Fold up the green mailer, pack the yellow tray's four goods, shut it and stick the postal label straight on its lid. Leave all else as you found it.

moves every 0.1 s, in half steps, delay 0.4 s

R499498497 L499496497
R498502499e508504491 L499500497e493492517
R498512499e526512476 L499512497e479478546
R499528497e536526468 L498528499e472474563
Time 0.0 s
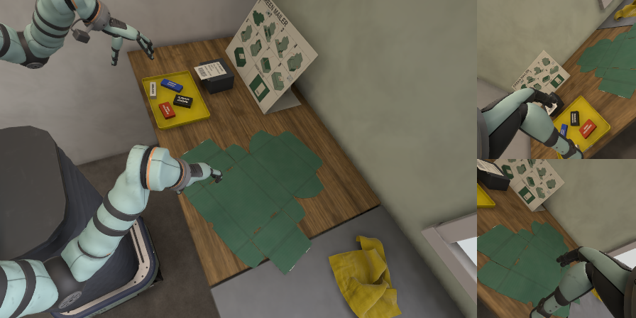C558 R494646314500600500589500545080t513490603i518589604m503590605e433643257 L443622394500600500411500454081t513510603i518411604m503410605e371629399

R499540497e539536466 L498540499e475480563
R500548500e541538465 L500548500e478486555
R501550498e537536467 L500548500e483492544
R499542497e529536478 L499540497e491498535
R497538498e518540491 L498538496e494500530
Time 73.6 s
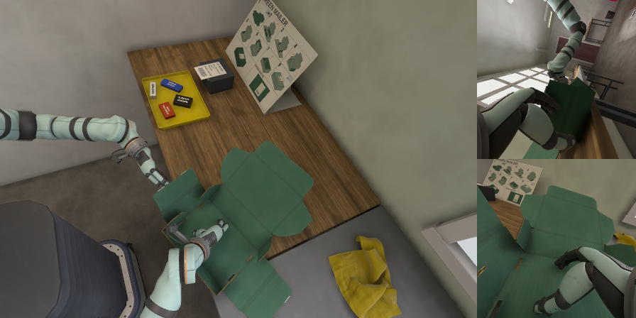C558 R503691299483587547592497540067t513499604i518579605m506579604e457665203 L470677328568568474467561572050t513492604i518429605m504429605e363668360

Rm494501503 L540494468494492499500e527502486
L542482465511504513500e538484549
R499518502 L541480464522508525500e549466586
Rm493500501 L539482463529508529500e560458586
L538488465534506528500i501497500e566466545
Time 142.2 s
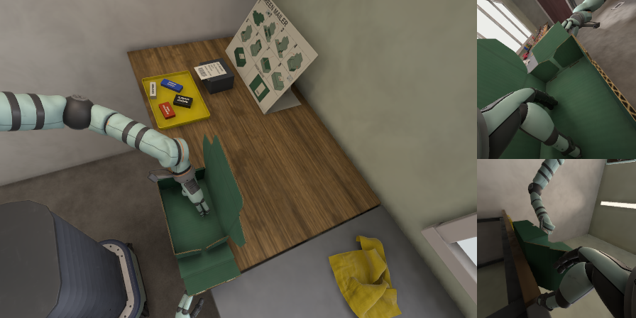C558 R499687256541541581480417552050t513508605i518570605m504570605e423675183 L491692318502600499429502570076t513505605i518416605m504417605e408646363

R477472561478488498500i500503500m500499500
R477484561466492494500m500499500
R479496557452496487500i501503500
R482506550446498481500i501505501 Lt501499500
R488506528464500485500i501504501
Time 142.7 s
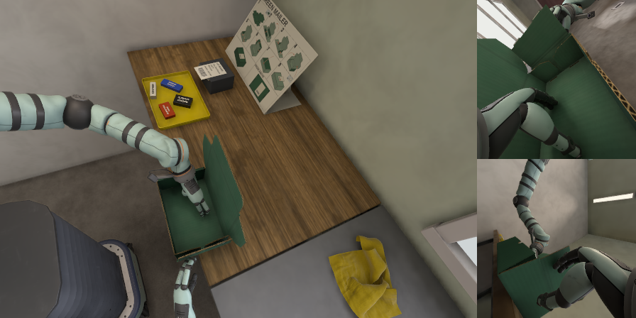C558 R494677270524546586480416550050t513508605i517569605m504572605e429674183 L491692318502600499429502570076t513505605i518416605m504416605e408646363

hold
Ri501500500 Lt501498501m501498502
hold
Ri501499500
R501500503496498500500i501498500
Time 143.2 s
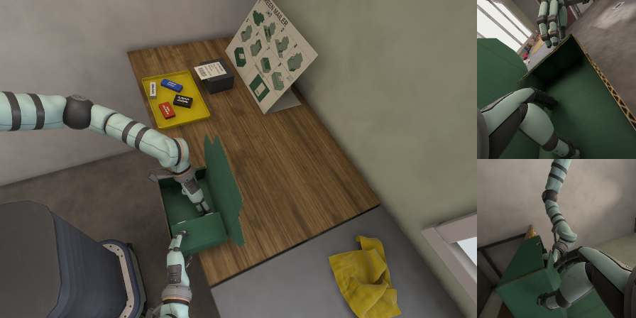C558 R489677282529572563470444577051t513508605i517573606m504571605e444665178 L491692318502600499429502570076t512506604i518416605m503417605e408646363

R504502512479496499500
R510506518461496499500i501498500 Lm501498501
R515508518451494503500i501498500
R517508518451494508500 Lt501498501
R517510515452494510500i500498500
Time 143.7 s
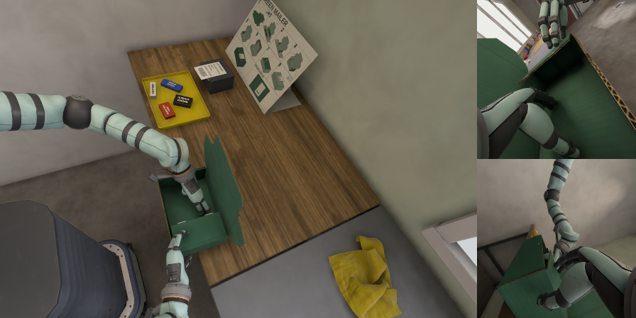C558 R489677283528574561470446579051t513507605i518573606m504571605e448663178 L491692318502600499429502570076t512505604i518416605m503417605e408646363

R515514514451494512500i500498500
R516520512451496512500i499498500
R516522512454498510500
R509514508472500504500i499498500 Lt501499500
hold
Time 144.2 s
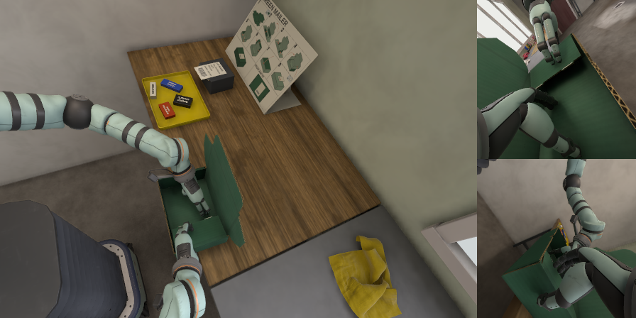C558 R492680286522593529466479592051t513507605i519572605m504571605e466651186 L491692318502600499429502570076t513505605i518416605m503417605e408646363

hold
R501498498500500500500
R500500500
hold
R500502500499500502500t500502500m500497500 Lt500500499
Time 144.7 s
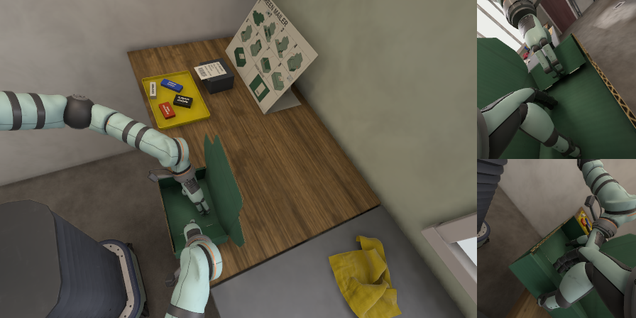C558 R495685288515599499465506594050t513507605i518571605m504571605e476643198 L491692318502600499429502570075t513504605i518416605m504416605e408646363

R502510497498500508500t500504500i499500500m500495500
R503520495499502513500t500504500i500501500m500495500
R503522495t500504500m500501500
R504518493500500504500t500504500 Lm500500501
R502514492t500504500e492512502 Lt500500501
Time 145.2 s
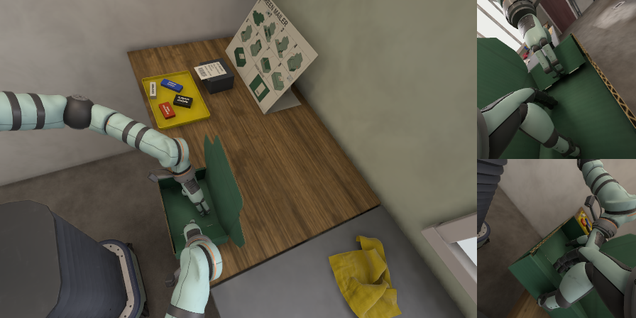C558 R495685287514599498465506594049t513508605i518570605m504570605e476643199 L491692318501600499429502570076t513504604i518416605m504416605e408646363

R502512492t500504500
R502506492t500504500
R503500495t500504500
R504498493504500500500t500504500 Lm500500502
R504496493511500502500t500504500m500499500
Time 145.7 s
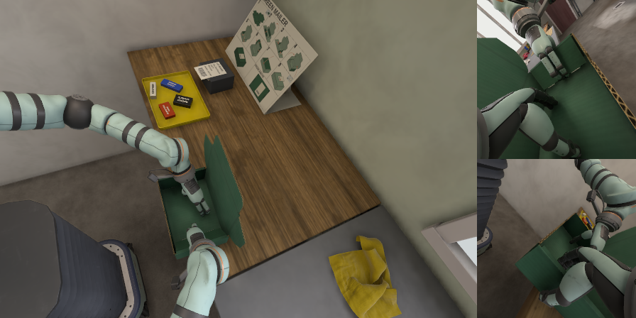C558 R496690286508600498465504594044t513514605i518571605m503570605e474646199 L491692318501600499429502570076t513504604i518416605m504416605e408646363

R502494492511500505500t499504500m500499500 Lt499500500
R502494492513500506500t499504500 Lt499501500
R502496492513500506500t500504500m500499500 Lm500501501
R501496494511500505500t500504500m500499500 Lm500502501
R502496497508500502500t500503500i500499500m500499500 Lt499501499
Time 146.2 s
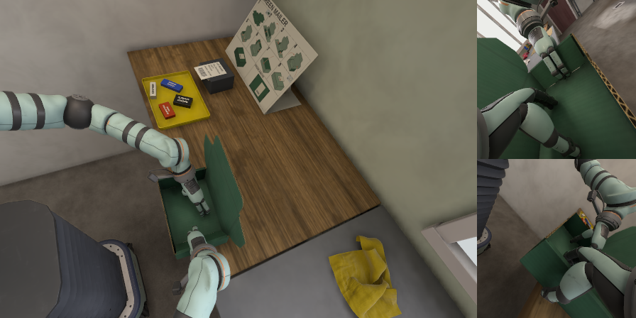C558 R496691284507600502465501594040t513519605i518572605m504571605e473647197 L491692318501600499429502570075t513504605i518416605m503415605e408646363

Rt500503500 Lt500499500i500502500m500501500
Rt500504500i500499500m500499500 Lt500494501i500505501m500502500
Rt500504500i500499500 Lt500491501i500506501m500504500
Rt500500499 Lt500493501i500503501m500503501
Rt501512496i500490500m500495499 Lt500495501i500501500
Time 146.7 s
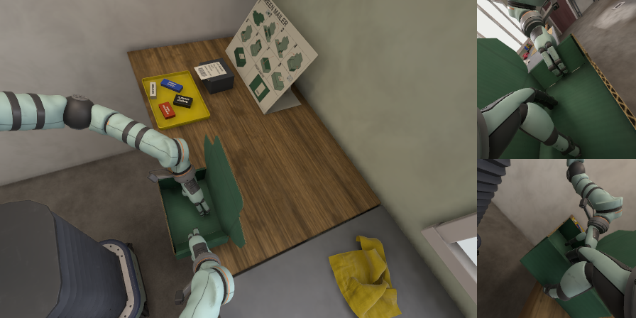C558 R497690283503599513466489593035t513525605i518573605m504573606e471649193 L491692318501600499429502570076t513504605i518417605m503415605e408646363

R500498500t502523490i499482498m500490498 Lt500497500m500502501
Rt504530485i499477496m500487497 Lt500498500i500499500
Rm500492498 Lt500498500
R497494505t504529485i500482496m500492499 Lt500499501
hold
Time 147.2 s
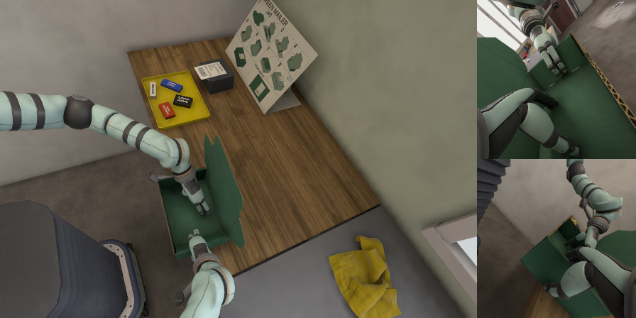C558 R497690283503599512466489593029t513528604i518570605m504571605e471649193 L491692318501600499429501570074t513504605i518419606m503415604e409646363

Rt503528485 Lt501499500
Rt503528485i499486496m500495499 Lt501498500
Ri499487496m500495499 Lt502496501m501500501
Ri499486496
Rt502524487i499486496m500495499 Lt502496501
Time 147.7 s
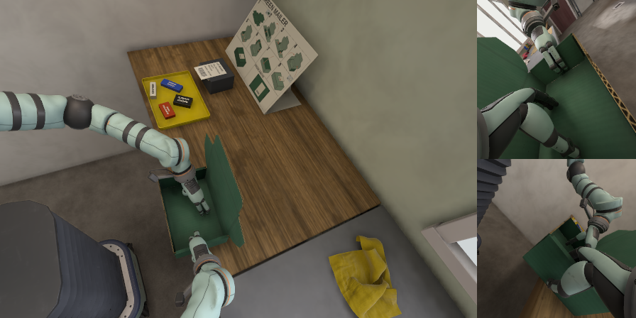C558 R497690282503599512466489593011t514535603i518559604m504560604e471649193 L491692318501600499429501570074t512505605i518420606m503417605e408646363

hold
Rt502524486i500485495m500494498 Lt502497501
R498494503t502525486i500484495m500493498 Li500499500
R499496502498500499500t502525485
R499500502497500498500 Lt501498500m501499501
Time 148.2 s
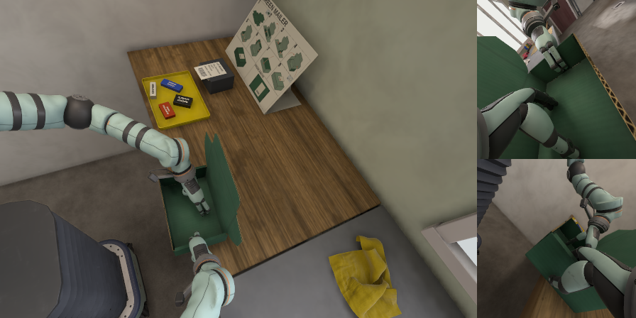C558 R497690283503599512466489593004t514540602i517557604m503557604e471649193 L491692318501600499429502570075t511506604i518418606m503417604e408646363

R499502502492500498500 Lt501496501m501500501
R499504502488500497500 Lt501495501i500501500
R500504504486500496500 Lt502496501
R500506504484500495500
R499506502486500496500
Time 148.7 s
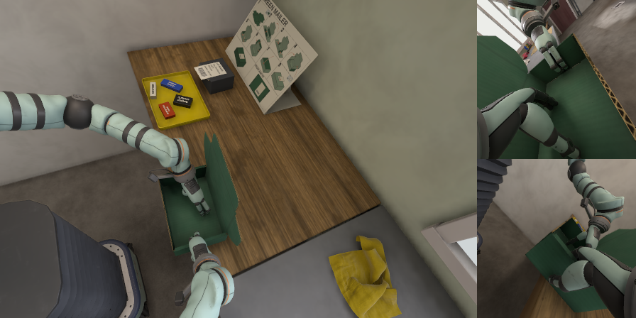C558 R497690282504599511465491593003t513541603i517557605m503557604e471648193 L491692318501600499429501570076t511506604i517418606m503417604e408646363

R501508503489500495500 Lt502497500i501500500
Lt502498500
R500508500t502524486m501493497 Lm501500501
hold
hold
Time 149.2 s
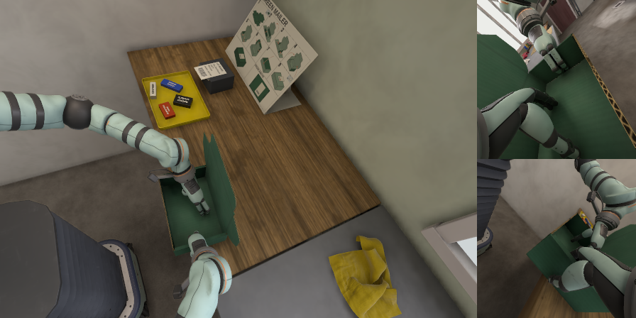C558 R497690283507600498465504594003t513541603i517557604m503557604e474645197 L491692318501600499429501570076t511506604i517418606m503417604e408646363

Rt501518491i500488497m500495499
Rt500505498i500497499m500499500
Rt500499500i500501500m500501500
Rt500499500i500502500m500502500
Rt500499499i500502500m500502500
Rt500498499i500502500m500502500
Rt500491500i500507501m500506501
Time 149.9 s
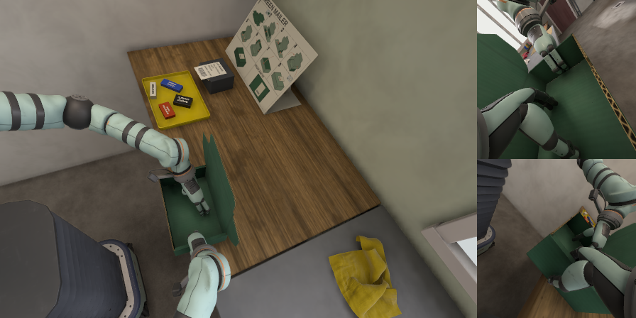C558 R497690283508600497465506594005t513539603i518557604m504557603e474645197 L491692318501600499429501570076t511506604i518418606m503417604e408646363

Rt500482501i500510501 Li500499500
Ri500511501m500504501
Rt499489501i500511501m500500501
R499498502i500509501m500498501
R497494510i500508501m500497501
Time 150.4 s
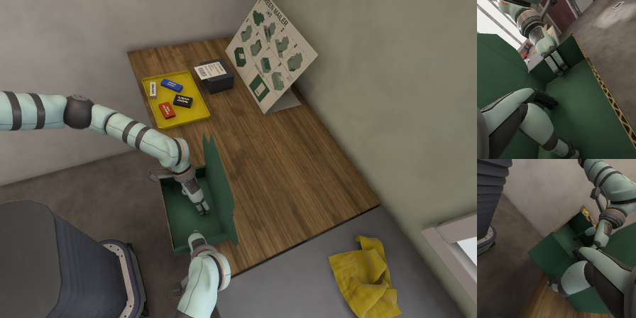C558 R497691283508600497465506594019t513530603i517561605m504563604e474645197 L491692318501600499429501570076t511506604i518418606m503417604e408646363

R494490517i500505500m500496500
Ri500498500
Ri500493499
Ri500492500
Ri500493500
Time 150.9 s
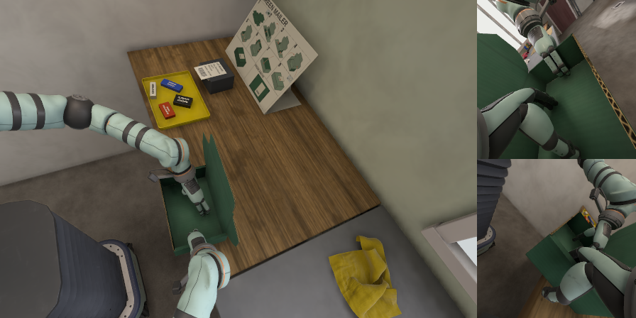C558 R496690285508600496465506594035t513519604i517573606m504562605e475645198 L491692318501600499429501570076t511506604i518417606m503417604e408646363

Ri500494500
Ri500495500
R500490500
R500456500
R500424500
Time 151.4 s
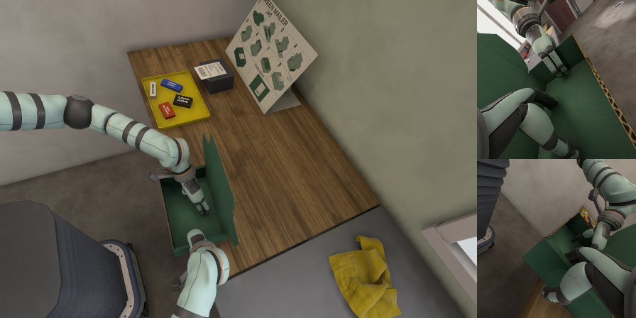C558 R496690285508600496465506594030t512519604i517563606m504560605e475645199 L491692318501600499429501570076t512506604i518417606m503417604e408646363

R499412502
R499416497496500502500 L497504498
R504446479488504509500 L497476498
R510478469482506515500 L498444499
R522502483488504512500 L498424499t500501500
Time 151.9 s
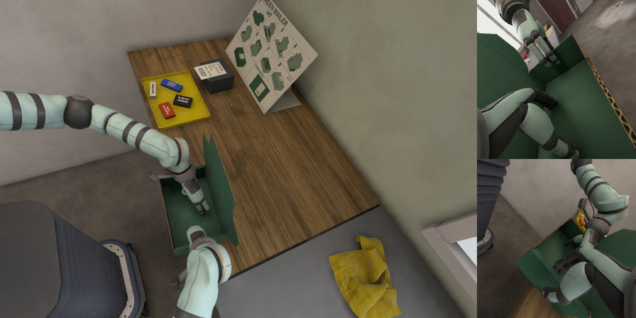C558 R496679285509600497466506594028t512519604i517560606m504560605e478640198 L491692318501600499429501570076t512506604i518417606m503417604e408646363

R528514501 L496420500t500501500
R517508506 L497420501
L496428507501504503500
L483458532506514506500
L469486554513524510500
